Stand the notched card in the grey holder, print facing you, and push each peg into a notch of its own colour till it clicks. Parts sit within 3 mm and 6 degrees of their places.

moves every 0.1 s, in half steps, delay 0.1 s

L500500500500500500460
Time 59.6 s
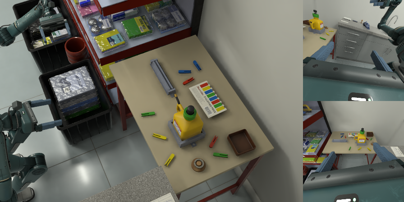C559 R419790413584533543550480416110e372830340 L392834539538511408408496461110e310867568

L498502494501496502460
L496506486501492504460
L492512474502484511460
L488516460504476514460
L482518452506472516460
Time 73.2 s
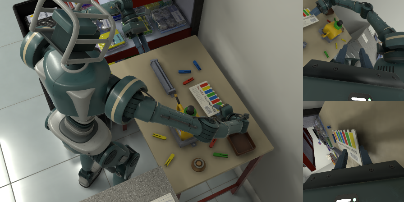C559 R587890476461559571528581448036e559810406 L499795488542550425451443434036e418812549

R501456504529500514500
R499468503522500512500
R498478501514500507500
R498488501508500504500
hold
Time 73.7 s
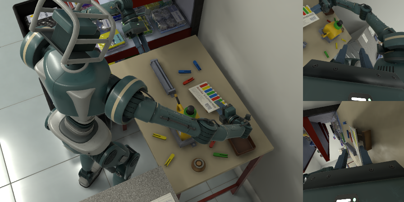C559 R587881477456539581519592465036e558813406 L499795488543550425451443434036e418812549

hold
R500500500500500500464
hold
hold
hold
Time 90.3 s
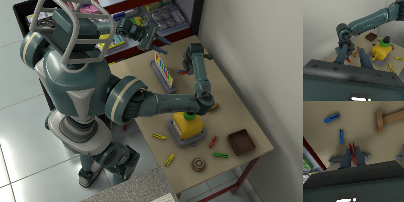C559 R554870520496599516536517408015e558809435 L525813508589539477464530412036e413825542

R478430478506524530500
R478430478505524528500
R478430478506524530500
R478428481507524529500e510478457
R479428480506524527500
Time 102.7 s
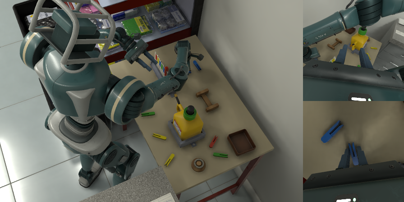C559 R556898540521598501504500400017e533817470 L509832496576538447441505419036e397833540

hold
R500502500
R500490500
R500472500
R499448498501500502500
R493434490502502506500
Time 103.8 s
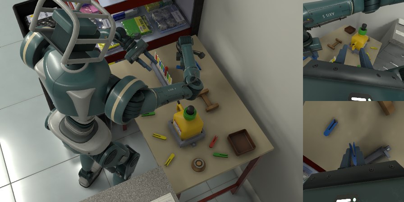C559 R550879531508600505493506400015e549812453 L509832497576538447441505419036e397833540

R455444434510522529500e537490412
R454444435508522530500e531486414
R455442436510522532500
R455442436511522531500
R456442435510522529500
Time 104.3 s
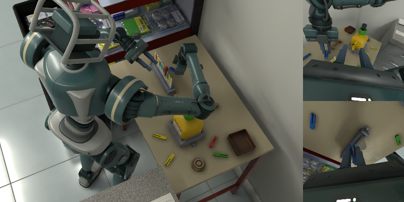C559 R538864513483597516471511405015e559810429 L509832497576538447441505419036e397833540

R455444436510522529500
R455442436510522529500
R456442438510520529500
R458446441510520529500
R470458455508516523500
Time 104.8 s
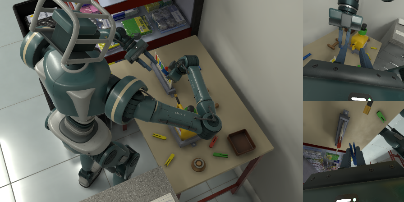C559 R526849496463588531450509414015e561803404 L509832497576538447441505419036e397833540

R480472470506510516500
R489486488503504508500
hold
hold
hold
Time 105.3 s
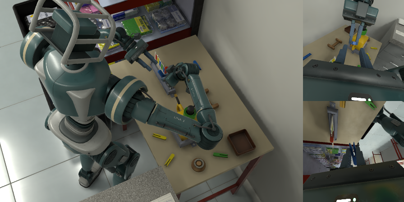C559 R521843489455581538442506419015e560796393 L509832497576538447441505419036e397833540

L513506491499500498491
L527510479497502499500
L535514474496502501500
L535514474497502499500
L525512480
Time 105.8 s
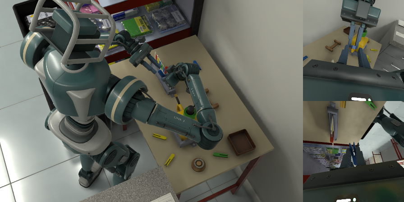C559 R521843489455581538442506419015e560797393 L515834493575537445440504420027e402835538

L515506487
hold
L502502499
hold
L500500500500500500473
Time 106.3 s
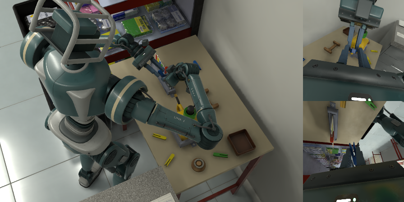C559 R521843489455581538442506419015e560797393 L518835490575536445440504420027e406836536

hold
hold
hold
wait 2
R500500500500500500510
hold
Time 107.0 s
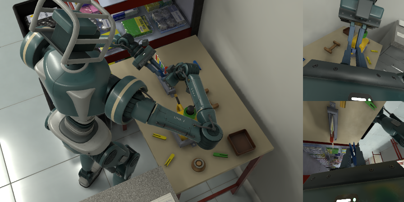C559 R521843489455581538442506419015e560797393 L518835490575536445440504420015e406836536

hold
hold
R502492499500500500511 L497496502
R504480495 L490488507
R507458493 L486482514501502502500
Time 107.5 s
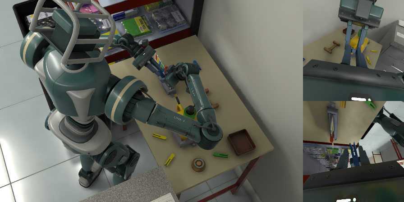C559 R521842489455581538442506419034e560796393 L518835490575536445440504420015e406836536

R509436492 L486484519502504503500
R512422489 L495496528508508509500
R513416487 L505514535517512515500
R516420484 L512526540522516519500
R522428478498498497500 L513530544524518522500
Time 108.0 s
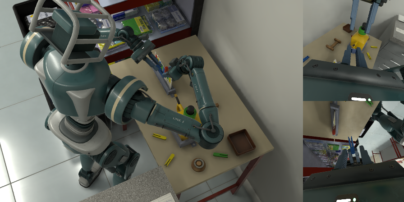C559 R524825486456581539441506419036e560791390 L516833496570544444435505424015e407830541

R536454464495494489500 L512530547524518522500
R550494445491490480500 L514530546524518522500
R561526430487488473500 L515530548524518522500
R567544424485486471500 L512528547524518522500
R567550424484486470500 L512528550524518522500
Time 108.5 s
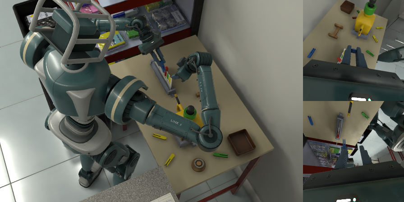C559 R535817474465588531447509415036e557784383 L519841509548569446422506438015e419818544

R568552423486486468500 L512528550524518522500
R568550423486486468500 L512528547523516520500
R570550422485486467500 L511526545523516520500
R570548424485486467500e470470470 L508526538520514515500
R571548423484486470500 L505526525513508508500
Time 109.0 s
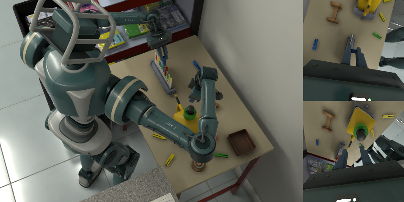C559 R554831453489598515462510408036e548773370 L522848521525587456412501452015e434807542

R571546426486486468500 L503526512505504504500
R570546424486486468500 L501522504
R568546425486488468500 L500514500501500502500
R572546425485488467500 L500508500
R569546427486486468500
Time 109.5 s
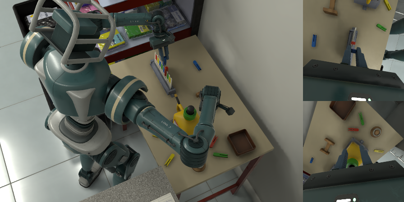C559 R573844433517599502477506403036e541765364 L523854525518590461410499456015e438806539

R564550433488488472500
R549556448490492478500
R528562469494496487500
R514566488498498494500
R505568497
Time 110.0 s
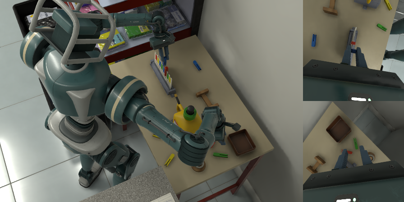C559 R587858417538592495487500401036e541763364 L523855525518590461410499456015e439806539

R500568500
R500568500
R500568500
R500564500
R500554500
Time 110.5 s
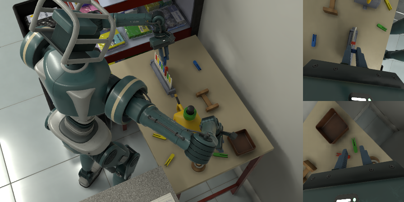C559 R588877417539592496488500401036e548772369 L523855525518590461410499456015e439806539

R500538500
R499520498
hold
hold
hold
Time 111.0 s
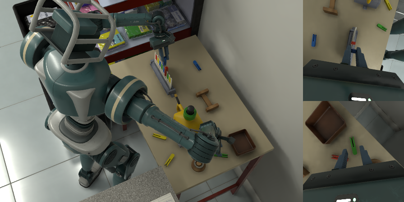C559 R588886417539592496488500401036e550778372 L523855525518590461410499456015e439806539

hold
R506512501 L500502500
R513526501 L500508500
R517542500500498500500 L500516500
R523550499 L500524500
R521546498 L500532500
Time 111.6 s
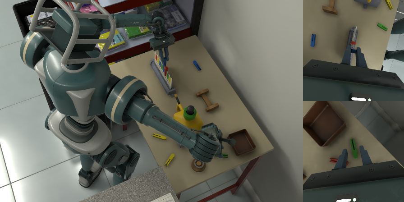C559 R591892417539592496489500401036e552781374 L523857525518590461410499456015e439807539

R515534497 L500540500
R509522499 L500540500
R504514499500500500464 L499536498
R503506501 L497534499
L497532499
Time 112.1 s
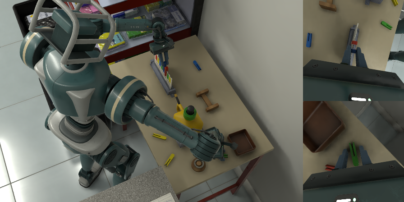C559 R594899416539592496489500401030e554787378 L524865525519590461410500456015e439810537

L497538502501500502500
L497538502
L497534502
L497530499
L498526501
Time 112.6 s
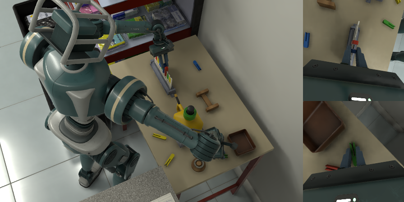C559 R594899417539592496489500401015e554788378 L524869525519590460410500456015e439812536

L497530502
hold
L497528502
L496518501
L496508501
L496506501
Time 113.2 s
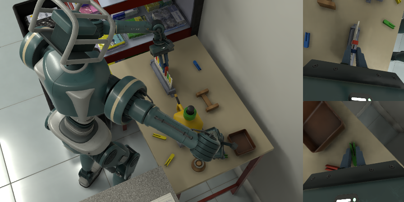C559 R594899417539592496489500401015e554788378 L524869525520590461410500456015e439812536

hold
hold
L497506502501500502510
hold
hold
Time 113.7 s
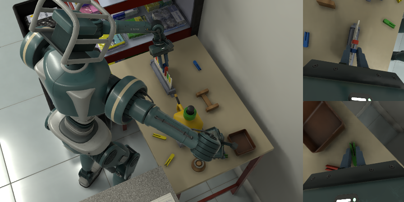C559 R594899417539592496489500401015e554788378 L523869525519590461410500456024e439812536

hold
R500492500 L502490499500500500511
R500478500 L500478500
R501460504501500502500 L502464499499498498500
R499444513502498503500 L504456495497494495500
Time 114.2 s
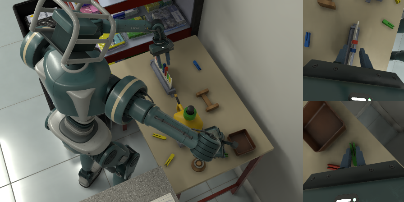C559 R594896417539592496489500401015e554786377 L523866525519590461410500456036e438811537

R497442536509500511500 L508460490496488491500
R494454569516500520500 L512468485493480483500
R489464594521500527500 L516472477492474477500
R484466605523500530500 L518472476490470475500
R479468605523502530500 L518472476490470475500
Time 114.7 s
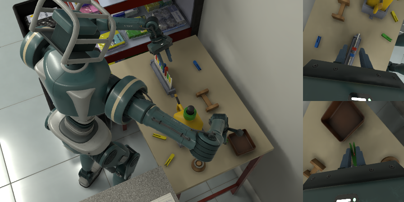C559 R592883433523597508488511401015e553782375 L526856521538584462420510441036e431812541

R475468603522502529500 L516472477489472473500
R472466601519502528500 L517470479489472473500e464534500
R468464599516500528500 L517470479490472475500
R464466594516500528500 L517470479490470475500
R459464593515500526500e517524544 L517470479490470475500
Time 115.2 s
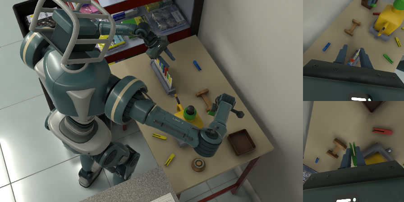C559 R584874460498597525482524405015e556789383 L531849515566569469442520421036e421820543

R457464589512500525500e517520547 L515470480490472475500
R453464587510500525500 L513470479490472475500
R448466583508500523500 L510474483490474478500
R445464583507500522500 L508480487493482483500
R441464581506498523500 L506488494498490489500
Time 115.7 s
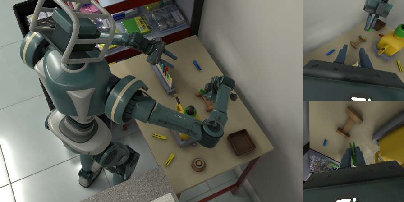C559 R571864484476591533476528407015e560795394 L534841510585550484469522408036e417829538

R437464578503498522500
R433464576502498521500
R430466571501498519500
R436470560501498516500
R452478544499498510500
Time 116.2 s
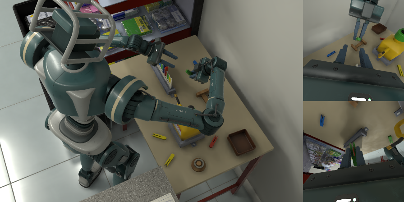C559 R554855504459584534473525407015e562801409 L535840510587547486472523407036e416832536

R473486525499498506500
R489496509
R498500501
hold
hold
L518508498497500499491
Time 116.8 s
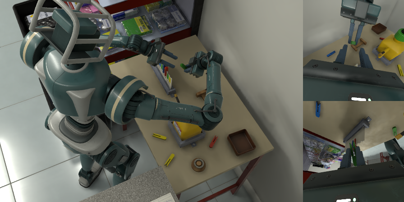C559 R549852509456583534473523407015e562802415 L535840510587548486472523407036e416832536

L534516497
L543520493499502498500
L543520493499502498500
L534516497
L521510498499500498500
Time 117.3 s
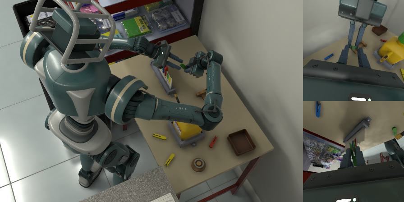C559 R549852509456583534473523407015e562802415 L543844509587547484472522407027e423832532

hold
L502502499
hold
L502500499500500500473
L500500500
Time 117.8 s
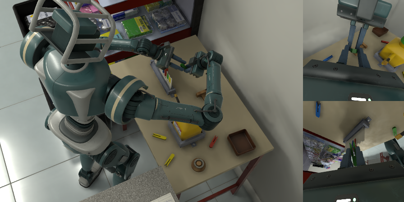C559 R549852509456583534473523407015e562802415 L546845508587546484472521406027e425832531

hold
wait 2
L500500500
R500500500500500500510
hold
hold
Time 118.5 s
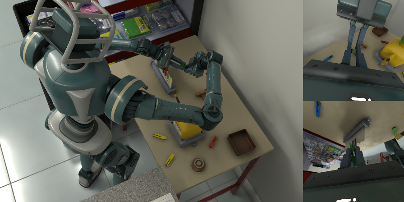C559 R549852509456583534473523407016e562802415 L546845508587546484472521407015e425832531

hold
R502492499500500500511 L496496501
R503478498 L490486499
R506458494 L482480502501502502500
R509436492 L477480506502504503500
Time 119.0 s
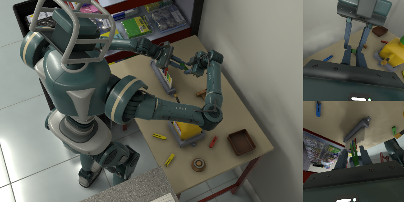C559 R549850509456583534473523407036e563801415 L545844508587546484472521407015e424832532

R512420489 L476488511504510509500
R515416490e508464497 L478500517507518517500
R510418486498498501500 L477510523507524522500
R503418479 L475514527508526523500
R486430461496496501500 L473514528510526522500
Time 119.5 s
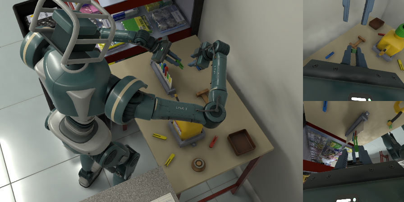C559 R552830506456583533473523407036e564793413 L539842512579556476458522412015e423824540

R463454438493492500500 L475514527510526522500
R446474420491488501500 L474514530510526525500
R441490412491484501500 L473512528510526525500
R441502409490484499500 L473512528510526525500
R445508411492484498500 L473512528508526523500
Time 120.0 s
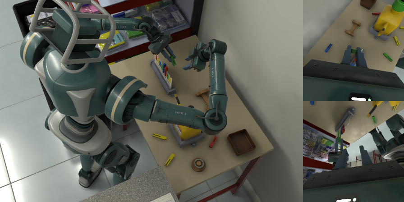C559 R542819489453585525480517403036e563788401 L532846519558574465434517427015e425814544

R452514414492482498500 L473512528510526522500
R455518415492482498500 L472512531510526522500
R460520416492482498500 L474512530508526523500
R467524416493480497500 L473512528508524523500
R473528417492480496500 L478514522508520519500
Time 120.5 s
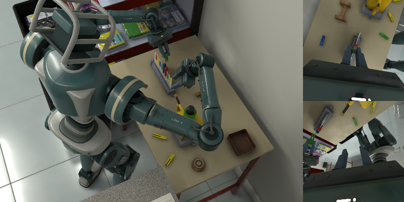C559 R530822465452587511496510401036e557784384 L524849527531586460416506447015e432806544

R477532416494480494500 L486520514505512511500
R484536419495478496500 L493522507503506505500
R488540421497478495500 L498520501
R492544421496476493500 L502514499
R498548422497476492500e459474460 L500508500
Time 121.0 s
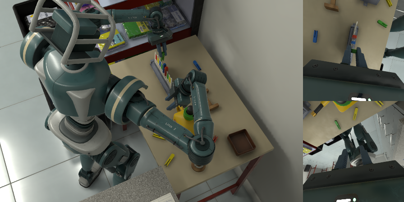C559 R525831443455589498515506401036e548776369 L521854530519590461410500456015e436804542

R505552425497476492500e461476464
R510554426499476491500e461474471
R515560425499474491500
R520564426500472493500
R523570434500474493500
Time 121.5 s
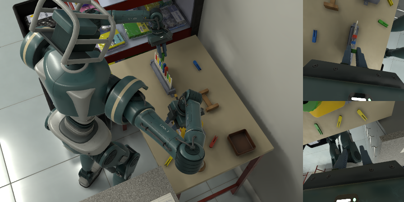C559 R526846422463592487538502408036e537768359 L521855530519590461410500456015e436805542

R524576443502478492500
R519576461500484493500
R511572481
R504568495
R502568499502500499500
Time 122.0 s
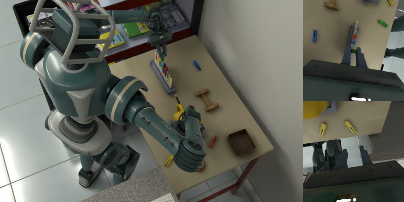C559 R531866409471594482554500416036e539767361 L521855530519590461410500456015e436805542

R500566500
R500564500
R501552502
R501536502
R500520500
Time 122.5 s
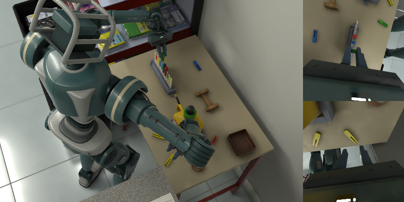C559 R531883409471594482554500416036e547775368 L521855530519590461410500456015e436805542

hold
hold
hold
R499512498 L502506499493500497500
R495526496 L501512497488500493500
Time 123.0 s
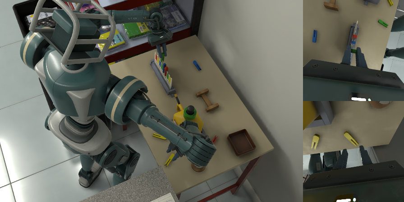C559 R531886409471594482554500416036e548777369 L521855530519590461410500456015e436805542

R493542493500498500500 L501520497
R489550491 L500524500497500499500
R489546491500498500500 L502532499
R491534494 L502538499
R495522496 L498540501
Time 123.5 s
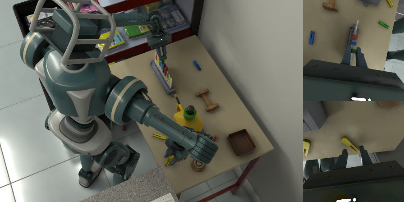C559 R528897407471594481555500417036e551783373 L521861530521587456410500456015e436808540

R496514498500500500464 L498536501
L500530500
L497530499
L496528501
L497526502
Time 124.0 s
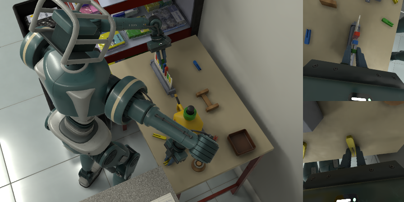C559 R527899407471594481555500417015e552785375 L521868530522587456410500456015e437811538

L498524501
L499524498
L497526499
hold
L498528501
